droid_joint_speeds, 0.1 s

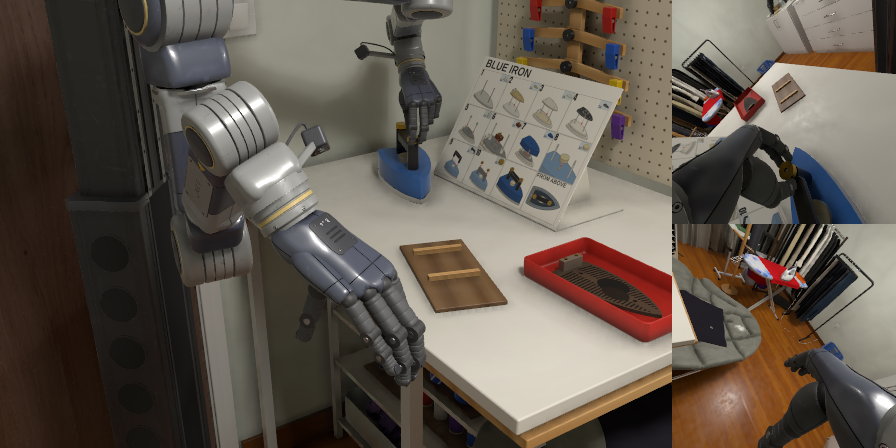R joints 42 4 19 127 23 -100 -31, 302 -420 1040, 0 0 -100, 94 -34 0, 96, tips 15 -12 123, 21 106 124, 4 106 125, -13 107 122, -28 104 102. L joints 36 76 108 60 -78 -104 -168, 295 528 950, 0 0 -100, -38 93 0, 21, tips 13 -28 124, 24 -65 125, 6 -64 125, -10 -43 56, -22 -41 51. Torso joints 717. Base. Camera 394 -1030 1441, -16 90 -41, 99 16 -4

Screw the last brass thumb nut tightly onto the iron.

[0.00, 0.00, 0.00, 0.00, -0.01, 0.00, 0.00, 0.00, 0.000, 0.000, 0.000, 0.000, 0.000, 0.000, 0.000, 0.000, 0.000, 0.000, 0.000, 0.000, 0.000, 0.000, 0.000, -0.03, 0.06, 0.15, 0.35, 0.33, 0.16, 0.47, 0.71, 0.009, 0.017, 0.000, -0.001, -0.010, 0.001, 0.000, -0.019, 0.001, 0.000, 0.000, 0.000, 0.000, 0.000, 0.000, 0.000, 0.000, 0.000, 0.00]
